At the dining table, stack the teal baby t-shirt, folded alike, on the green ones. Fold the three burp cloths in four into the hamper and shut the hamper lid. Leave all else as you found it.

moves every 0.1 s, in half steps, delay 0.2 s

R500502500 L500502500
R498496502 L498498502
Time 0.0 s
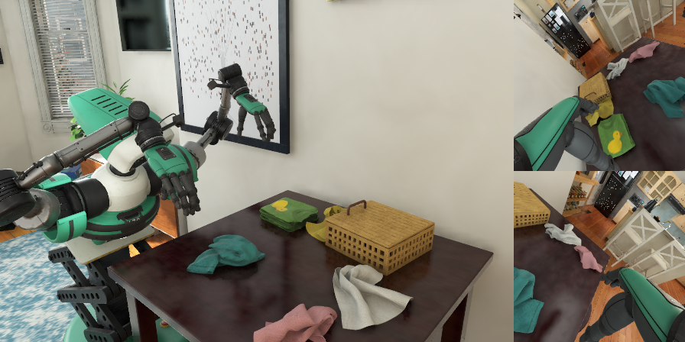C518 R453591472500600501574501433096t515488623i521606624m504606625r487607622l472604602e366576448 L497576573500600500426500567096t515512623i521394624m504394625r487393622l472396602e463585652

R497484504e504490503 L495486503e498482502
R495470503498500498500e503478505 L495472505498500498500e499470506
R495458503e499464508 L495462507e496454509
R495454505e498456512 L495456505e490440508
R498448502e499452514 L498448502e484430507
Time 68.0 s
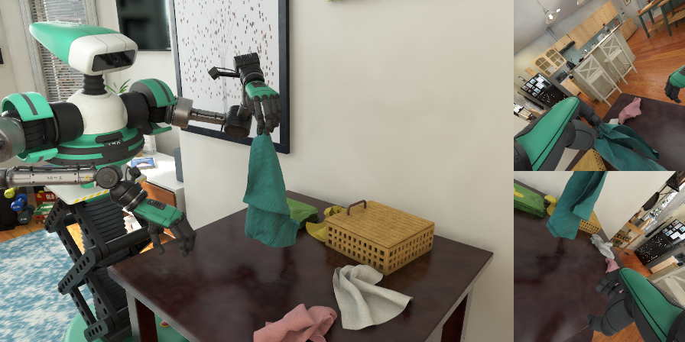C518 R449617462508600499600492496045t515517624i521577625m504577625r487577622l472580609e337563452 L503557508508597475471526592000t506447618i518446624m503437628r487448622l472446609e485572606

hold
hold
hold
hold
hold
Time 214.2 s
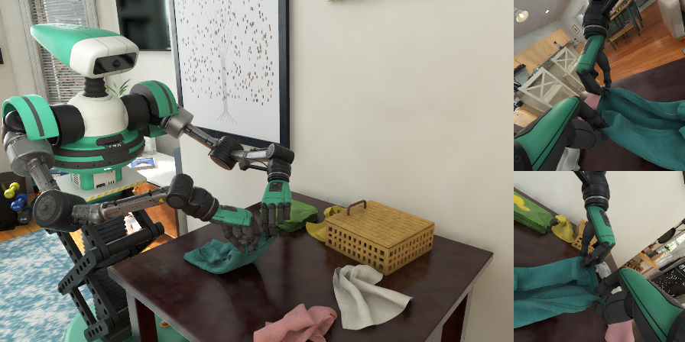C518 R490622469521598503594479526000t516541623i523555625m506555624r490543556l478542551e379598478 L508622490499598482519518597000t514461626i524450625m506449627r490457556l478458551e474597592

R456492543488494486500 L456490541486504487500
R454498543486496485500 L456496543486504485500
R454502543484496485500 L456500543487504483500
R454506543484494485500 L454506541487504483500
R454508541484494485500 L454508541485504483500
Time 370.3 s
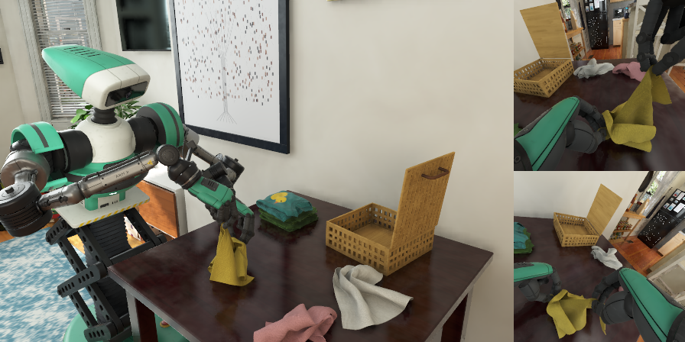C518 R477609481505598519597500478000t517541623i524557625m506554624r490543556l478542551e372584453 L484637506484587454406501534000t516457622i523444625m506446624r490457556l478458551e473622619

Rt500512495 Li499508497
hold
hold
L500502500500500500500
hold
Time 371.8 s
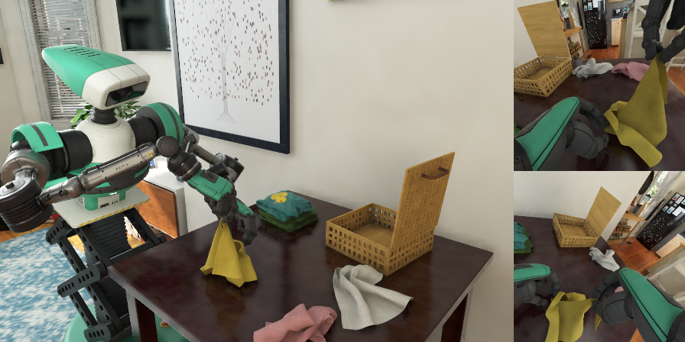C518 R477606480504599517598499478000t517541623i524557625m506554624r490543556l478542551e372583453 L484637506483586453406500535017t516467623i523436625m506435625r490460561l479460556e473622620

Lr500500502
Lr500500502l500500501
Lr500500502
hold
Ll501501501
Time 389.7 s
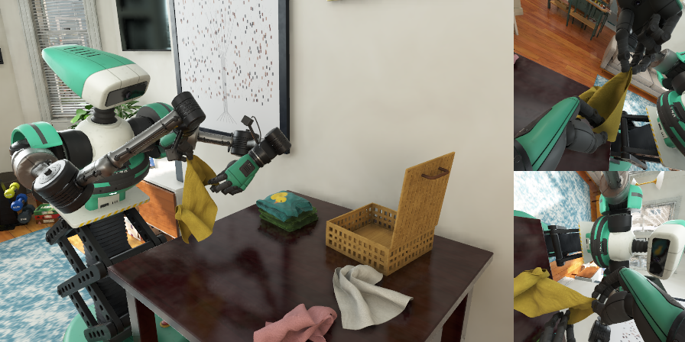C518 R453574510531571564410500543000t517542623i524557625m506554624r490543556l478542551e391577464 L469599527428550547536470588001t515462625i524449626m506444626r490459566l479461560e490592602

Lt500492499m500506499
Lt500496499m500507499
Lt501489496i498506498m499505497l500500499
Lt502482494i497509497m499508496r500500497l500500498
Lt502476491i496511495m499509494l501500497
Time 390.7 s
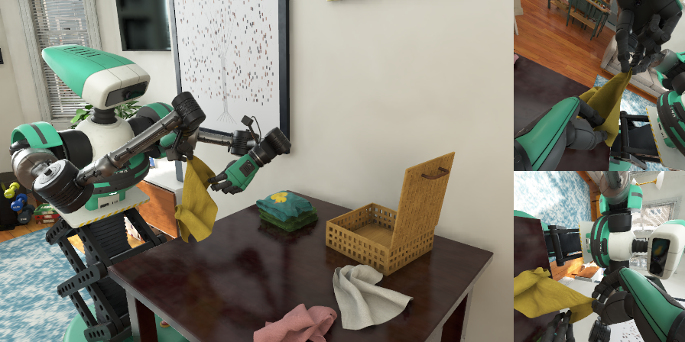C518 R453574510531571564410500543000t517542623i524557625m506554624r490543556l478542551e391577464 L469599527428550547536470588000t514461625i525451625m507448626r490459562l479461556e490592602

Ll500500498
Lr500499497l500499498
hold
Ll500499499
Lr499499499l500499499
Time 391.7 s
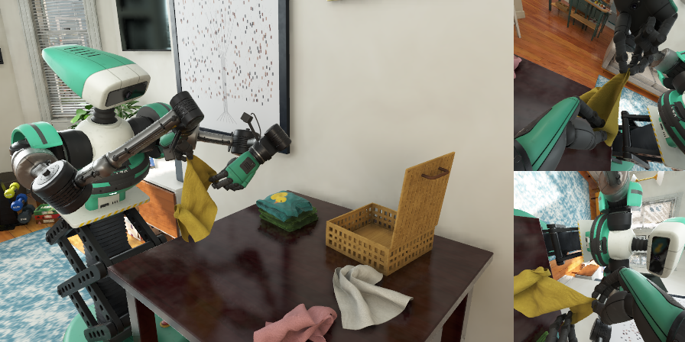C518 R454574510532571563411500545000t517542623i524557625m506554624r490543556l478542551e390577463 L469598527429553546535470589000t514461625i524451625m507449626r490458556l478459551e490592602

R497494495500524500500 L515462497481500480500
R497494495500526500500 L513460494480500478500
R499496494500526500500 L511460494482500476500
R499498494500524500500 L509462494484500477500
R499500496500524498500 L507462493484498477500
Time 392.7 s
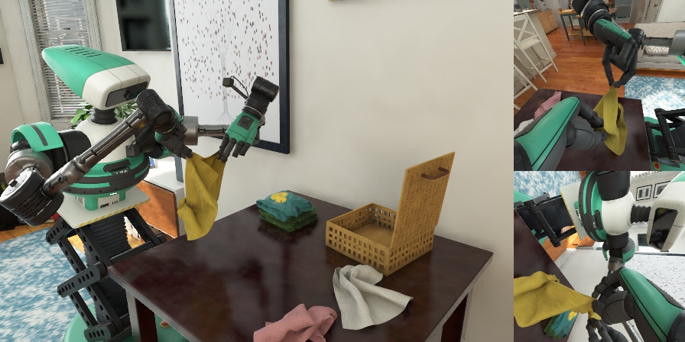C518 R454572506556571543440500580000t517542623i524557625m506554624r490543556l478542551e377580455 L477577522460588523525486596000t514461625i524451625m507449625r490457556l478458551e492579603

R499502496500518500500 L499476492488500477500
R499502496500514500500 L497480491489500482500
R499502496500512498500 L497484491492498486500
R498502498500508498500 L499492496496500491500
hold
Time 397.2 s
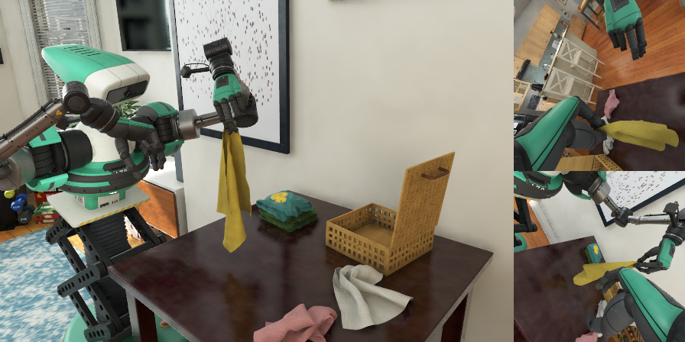C518 R435572474533593487550495587050t515514624i524579625m506580625r490540566l478539560e340571447 L485555508530595501507497600000t514461625i524451625m507449625r490457556l478458551e490560595

R494518479508530512500 L501494492498496487500
R495518481510528512500 L497496491498498487500
R495518483510528512500 L497496491498498487500
R497520483508530512500 L497496491498496487500
R497520483508530514500 L499496494498496487500
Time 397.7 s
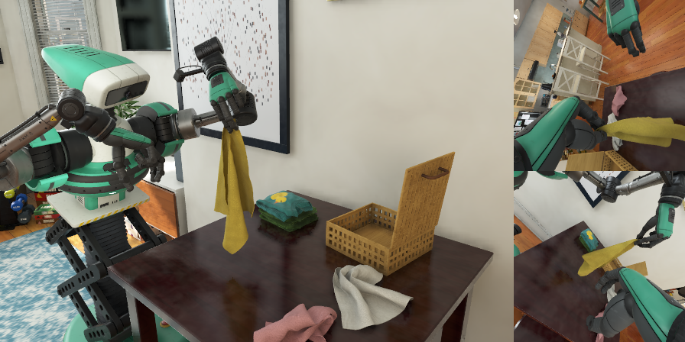C518 R433577468518598488572495569050t515514624i524579625m506580625r490540566l478539560e337572447 L485553505540592500504498600000t514461625i524451625m507450625r490457556l478458551e489558593

R497518485508530514500 L499498494498496487500
R498516487508528512500 L499500494498498489500
R499512494505516507500 L498500498497498493500
hold
L498502500500500500500
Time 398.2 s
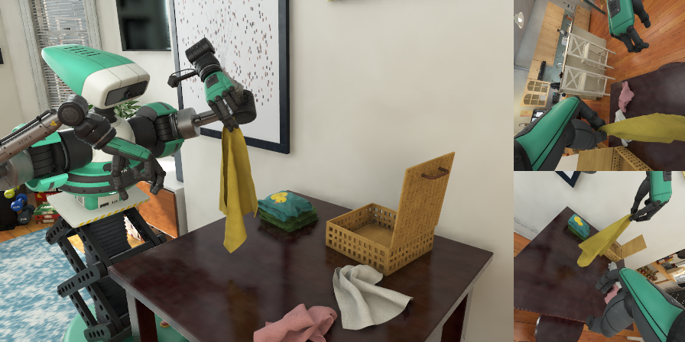C518 R432581464505600492588500548050t515514624i524579625m506580625r490540566l478539560e336571447 L485552503549587500501500600000t514461625i524451625m507450625r490457556l478458551e488557592

hold
hold
R499508494506512499500 L500502500500500498500
R498514489514524501500 L500500498501498494500
R496518489518528501500 L499500494499498494500
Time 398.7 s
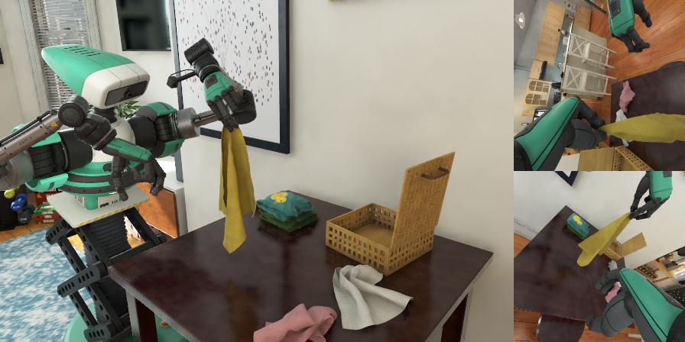C518 R432582464504600492588500547050t515514624i524579625m506580625r490540566l478539560e336571447 L485552503550587500500500600000t514461625i524451625m507450625r490457556l478458551e488557591

R496518489518528499500 L497500493499498494500
R496520489518528499500e475500504 L499500496501498494500
R496520489518528501500 L499500496501498494500
R498520489518528501500 L499500494499498494500
R498518489518528501500 L499498494499498494500
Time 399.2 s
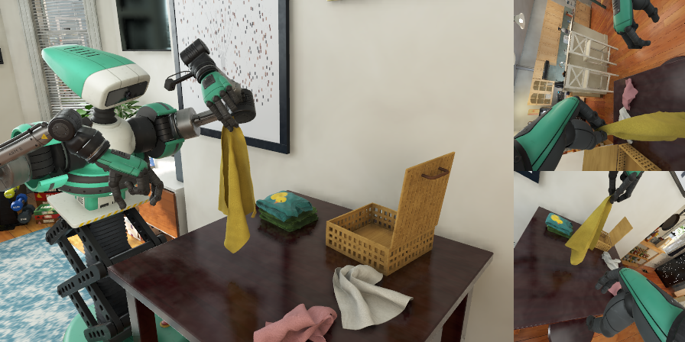C518 R431586461503600509598495520050t515514624i524579625m506580625r490540566l478539560e330573448 L485551502555584501498500600000t514461625i524451625m507450625r490457556l478458551e488556590

R496520491518528501500 L499502496501498494500
R496522491516528499500 L498502498499498494500
R497520491516528499500 L498502498499500494500
R499520494518528501500 L498500498501500494500
R499520496518528501500 L500500498501498494500
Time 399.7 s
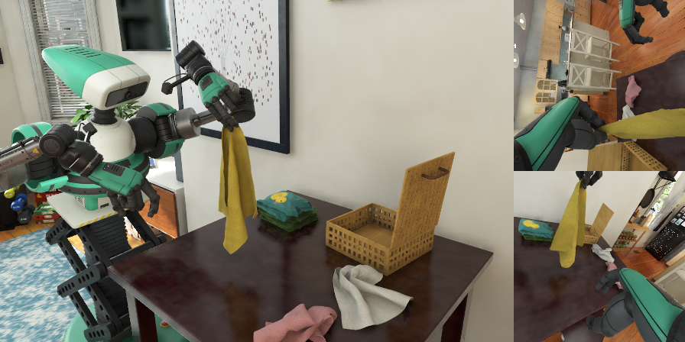C518 R431591459506597523600495495050t515514624i524579625m506580625r490540566l478539560e324575449 L485551500559581502496500600000t514461625i524451625m507450625r490457556l478458551e487555588

R497520495516528501500 L500502498499498496500
R497520495516528501500 L498504498499498496500
R496520497518528499500 L498502500501498494500
R498518500518526493500
R498518502517526487500
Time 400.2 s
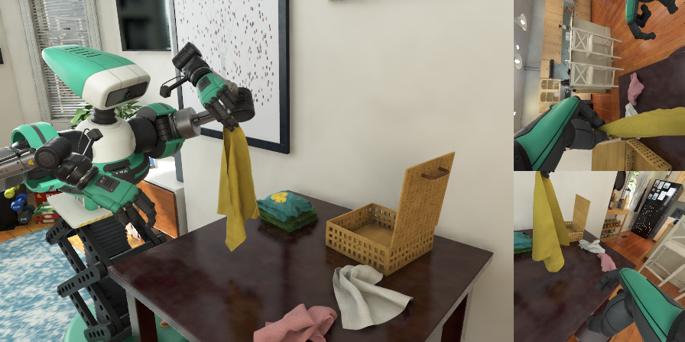C518 R431596458514592537594499466050t515514624i524579625m506580625r490540566l478539560e319576451 L485551500563577503495500600000t514461625i524451625m507450625r490457556l478458551e487554588

R499518506517524485500
R501520508517524487500
R504520511517526487500
R506520513517526485500
R507520516517524485500
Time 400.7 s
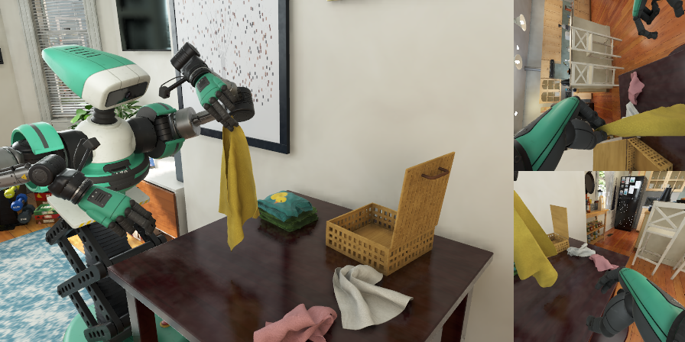C518 R431600459532583545584497446050t515514624i524579625m506580625r490540566l478539560e311577454 L485550500564577504495500600000t514461625i524451625m507450625r490457556l478458551e487554587

R507518518517524485500
R508520522517524487500
R508518522517524487500
R510518522517524487500
R508516522514522488500
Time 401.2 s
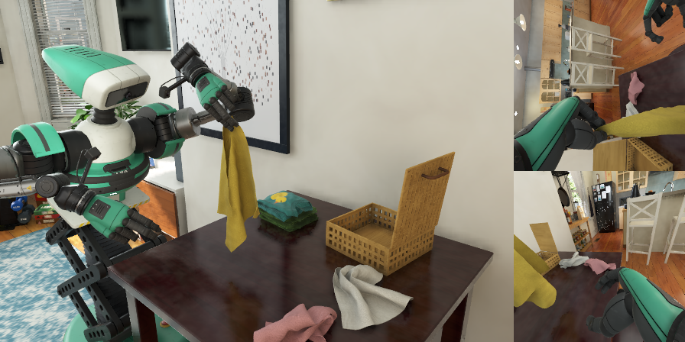C518 R434604464555569547567497426050t515514624i524579625m506580625r490540566l478539560e306578457 L485551500564577504495500600000t514461625i524451625m507450625r490457556l478458551e487554587

R507512518512516490500
R506510513510512492500
hold
hold
hold
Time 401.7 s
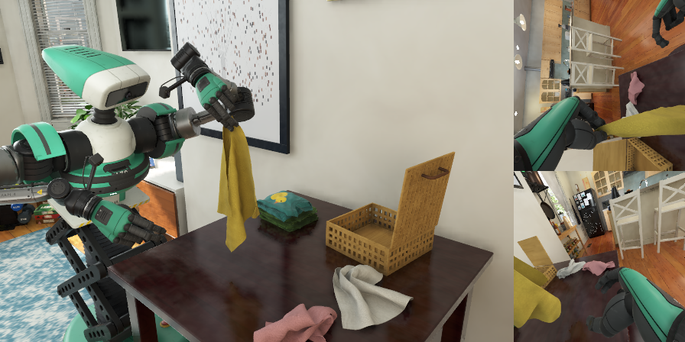C518 R437607469568558544555500416050t515514624i524579625m506580625r490540566l478539560e306579458 L485551500564577504495500600000t514461625i524451625m507450625r490457556l478458551e487554587

hold
hold
hold
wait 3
R511502496500496500500t500503500i500499500m500499500
R523500488502492500500t500506500i500495500m500495500
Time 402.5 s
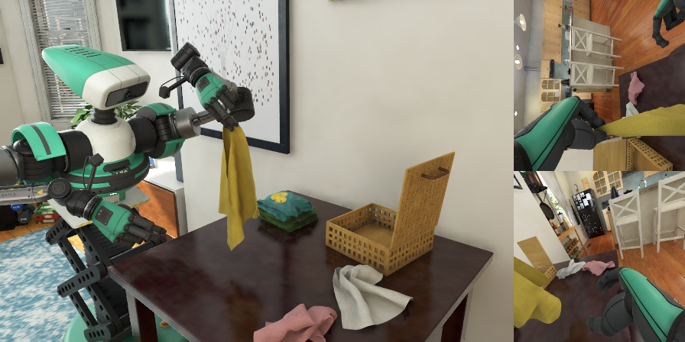C518 R437607469569558544554500416050t515514624i524579625m506580625r490540566l478539560e306579458 L485551500564577504495500600000t514461625i524451625m507450625r490457556l478458551e487554587

R532500481504486499500
R540500479504482499500t500505500i500496500m500495500e538502480
R547498478504480499500t500501500i500500501m500499500
R553496477504478499500t501506499i500497500m500497499r500500499l501500499
R555498479504478499500t501500500i500499500m501500500l501500500
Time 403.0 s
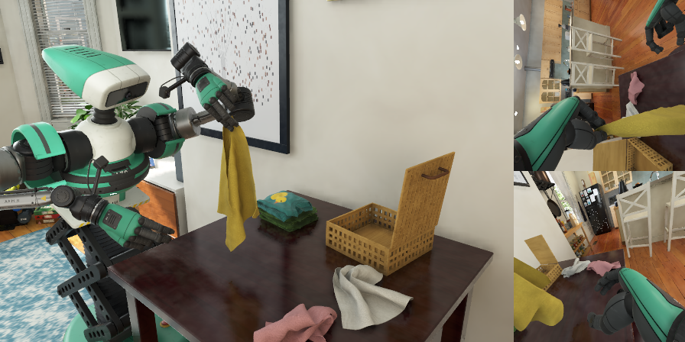C518 R443607465564556552562502422039t515520624i524574625m506574625r490540566l478539560e312581454 L485551500564577504495500600000t514461625i524451625m507450625r490457556l478458551e487554587

R554498483504478499500t500506499i500496499m500496499r500500499l500500499
R551498489504478499500t500498501i500499500m500499501r500500501l500500501
R548498492505478497500t500503500i500498500m500499500r499500500l500501500
R547496496505478497500t500497501i500501501m500501501r500500501l500500501
R546498502504480499500t500498500i500501500
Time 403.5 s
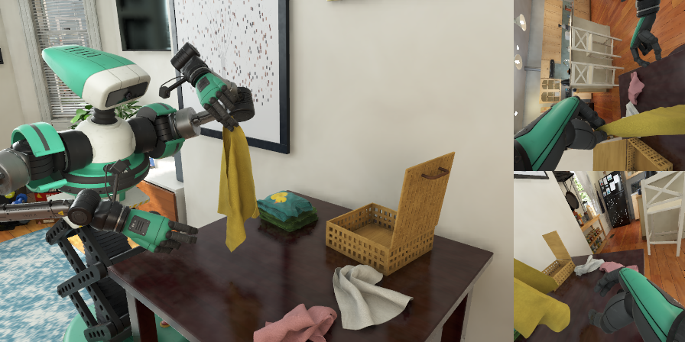C518 R458605461552553567577505437032t515525624i524571625m506571625r490540566l479539559e328584449 L485551500564577504495500600000t514461625i524451625m507450625r490457556l478458551e487554587

R546496506506484501500
R547498510506486501500
R550496513504488501500e564498503
R554496518504488501500
R553494522506488501500
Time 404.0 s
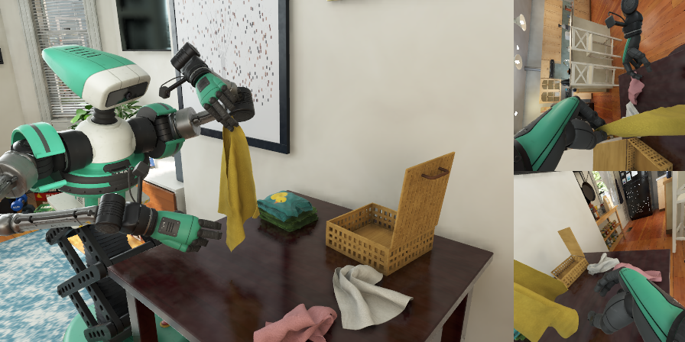C518 R470604462539548578587507452035t515522624i524572625m506572626r490540567l478539560e346589448 L485551500564577504495500600000t514461625i524451625m507450625r490457556l478458551e487554587

R553498524506488503500
R553496524506490503500
R552496528506490501500
R548498529504488501500
R543500530504488501500
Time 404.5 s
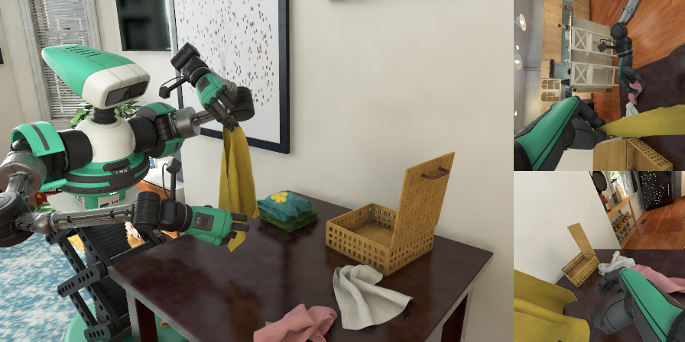C518 R484602468529544585592512463035t515522624i524572625m506572626r490540567l478539560e365590451 L485551500564577504495500600000t514461625i524451625m507450625r490457556l478458551e487554587

R537500531504490501500
R532502534504494501500e540490517
R524510539502496500500
R513518541
R506522544
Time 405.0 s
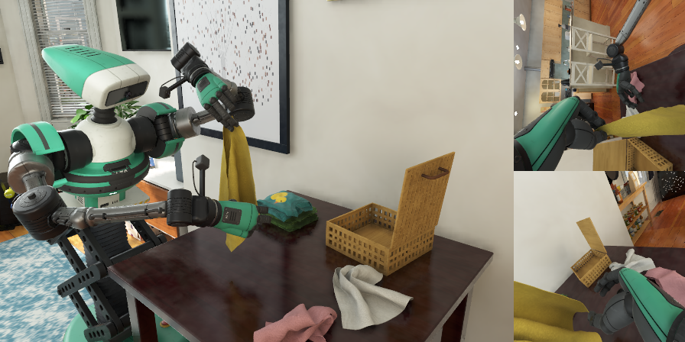C518 R496602477519540589595514473035t515522624i524572625m506572626r490540567l478539560e380590458 L485551500564577504495500600000t514461625i524451625m507450625r490457556l478458551e487554587

R500522543
R498520534
R497516526
R499510514
hold
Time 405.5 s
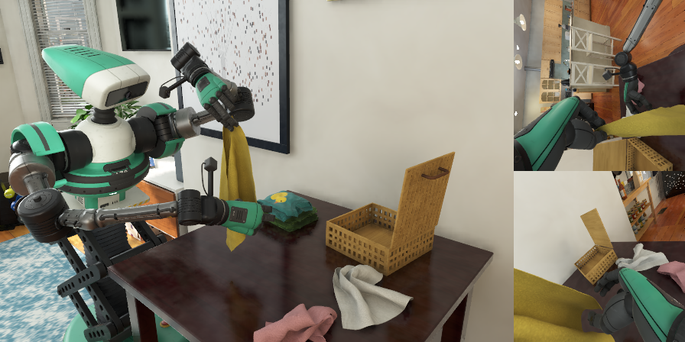C518 R497606488519540590596514474035t515522624i524572625m506572626r490540567l478539560e381592459 L485550500564577504495500600000t514461625i524451625m507450625r490457556l478458551e487554587

R500502500
hold
Rt500503500i500498500m500497500
Rt500505500i500495500m500494500
Rt500505500
Rt500504500i500495500m500494500
Rt500504500i500495500m500494500
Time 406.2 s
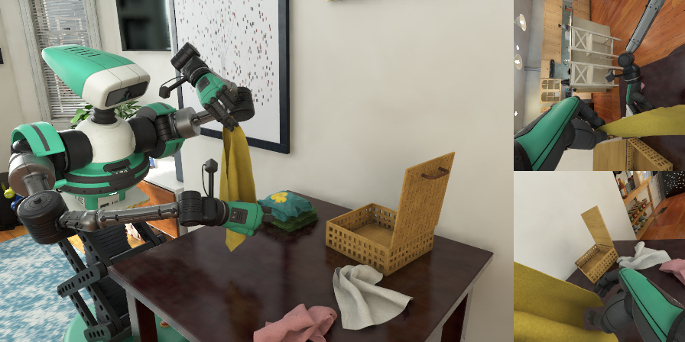C518 R497608490519540590596514474030t515524624i524570625m506569626r490540567l478539560e380593459 L485551500564577504495500600000t514461625i524451625m507450625r490457556l478458551e487554587

Rt500504500i500495500m500494500
Rt500504500i500495500m500494500
Rt500504500i500495500m500494500
Rt500504500i500495500m500494500
Rt499504500i500495500m500494500
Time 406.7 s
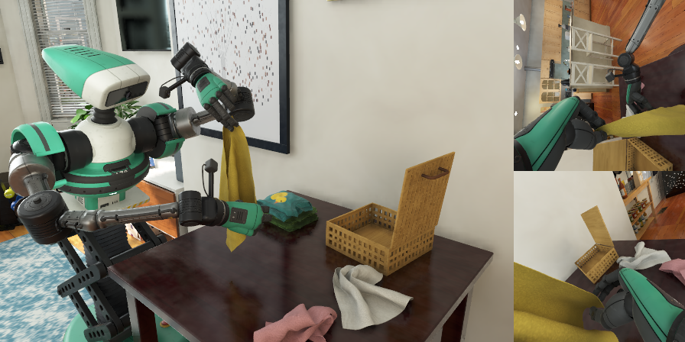C518 R497608489519540590596514474015t515531624i524562625m506560626r490540567l478539560e380593459 L485551500564577504495500600000t514461625i524451625m507450625r490457556l478458551e487554587

Rt499505500i500495500m500494500
Rt500505500i500495500m500494499
Rt500505500i500494500m500494499
Rt500505500i500494500
Rt500506500i500494499
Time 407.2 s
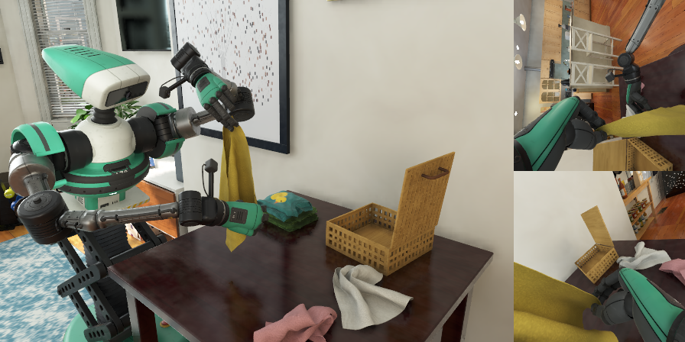C518 R497608489519540590596514474000t515537625i524554626m506550626r490540567l478539560e380593459 L485551500564577504495500600000t514461625i524451625m507450625r490457556l478458551e487554587

Rt500508499
Rt500507498i499497499m499496498r500500499l501500499
Rt501514495i497493497m499492496r500500497l501501498
Rt502520492i496490496m499489494l501500497
Rt502522492i496490496r500500497l501500497
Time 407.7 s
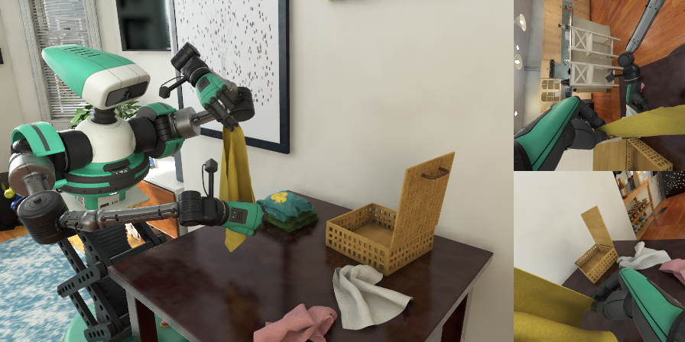C518 R497608489519540590596514474000t515538626i525550626m507550627r490540566l479539560e380593459 L485551500564577504495500600000t514461625i524451625m507450625r490457556l478458551e487554587

Rr500500497
Rr500500497l500500497
Rr500500497
Ri498489496r500500497l500500498
Rr500500497l500501498
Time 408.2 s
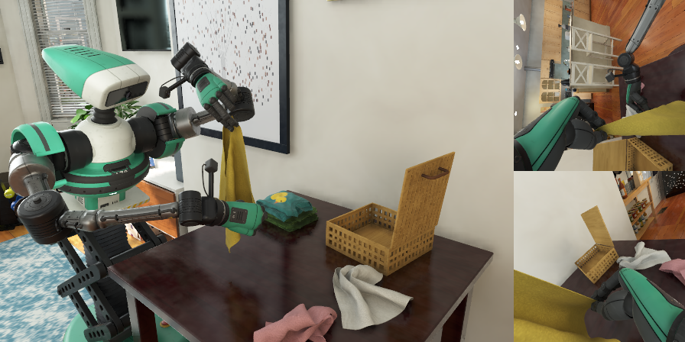C518 R497608490519540590596514474000t515539625i523550626m508548626r490540562l479539556e380593459 L485551500564577504495500600000t514461625i524451625m507450625r490457556l478458551e487554587

Rl500501498
Rr500501498l500501498
hold
Rl500501499
Rr499501499
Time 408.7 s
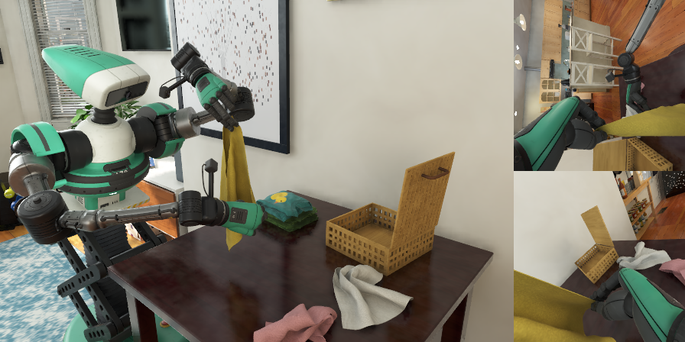C518 R497608489519540590596514474000t516539625i525548625m508548626r491540558l479540552e380593459 L485551500564577504495500600000t514461625i524451625m507450625r490457556l478458551e487554587

Rl500501499
Rr499501499
Rr500502499
hold
Rm497490495
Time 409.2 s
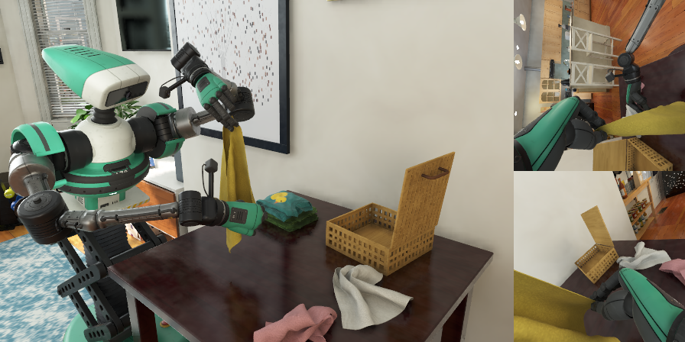C518 R497608489519540590596514474000t516539625i525548625m508548626r490541556l478542551e380593459 L485551500564577504495500600000t514461625i524451625m507450625r490457556l478458551e487554587

hold
hold
hold
hold
hold
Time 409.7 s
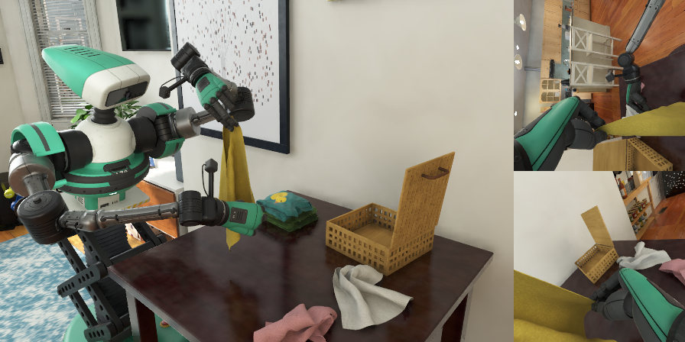C518 R497608489519540590596514474000t515540625i525547625m506547626r490543556l478542551e380593459 L485551500564577504495500600000t514461625i524451625m507450625r490457556l478458551e487554587

hold
hold
hold
R497496495496500499500 L497502504500504500500
R494490487490498500500 L495500507498510498500
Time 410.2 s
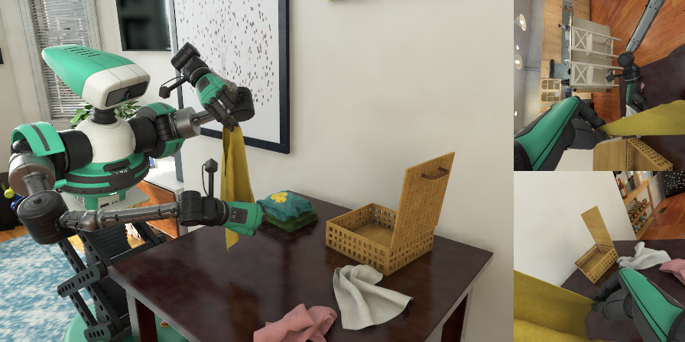C518 R497608489519540590596514474000t515540625i525547625m505547626r490543556l478542551e380593459 L485551500564577504495500600000t514461625i524451625m507450625r490457556l478458551e487554587

R491482480484498499500 L494498513498516498500
R490480478480496498500 L493498517500520498500
R490476476476496498500 L491498517500524498500e507504532
R490474474474496499500 L491498517498526500500
R490472474472494499500 L491498519498528500500
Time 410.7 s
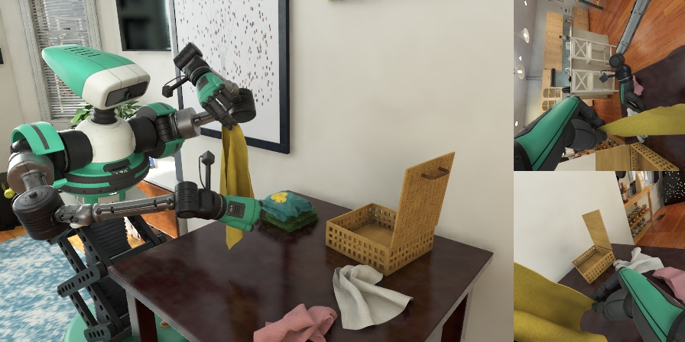C518 R496604485518550585596510474000t514540625i525547625m505547626r490543556l478542551e380589457 L484550502565576496506500600000t514461625i524451625m507450625r490457556l478458551e488556591

R491474472472494499500 L493500519500528498500
R492474474474496497500e499458496 L495502517500526498500
R494474477474496497500 L495504515500526498500
R496472477474492499500 L495504517498526498500
R496474479473492501500 L495506517498526500500
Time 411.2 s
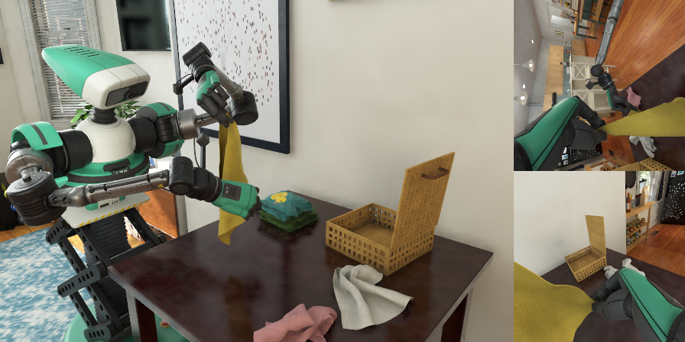C518 R493598477515569571597502477000t514540625i525547625m505547626r490543556l478542551e379580456 L482549506563574479531500595000t514461625i524451625m507450625r490457556l478458551e490560600

R498474477473492501500 L497510518500526500500
R498474477474490499500 L497512518500526498500
R500472478474490499500i496492497 L497516516498526498500
R500472478473492501500 L497518516498526500500
R501476482473492501500 L499522516500524500500
